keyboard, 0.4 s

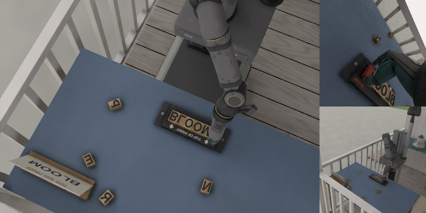R 167 1258 319, -4 98 18, -41 15 -90, 23, tips 13 14 104, 13 62 106, 6 38 53. Base. Camera 1301, -1 95 31, 100 1 0

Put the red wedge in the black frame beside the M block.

> f3 s1 k5 j3 x15
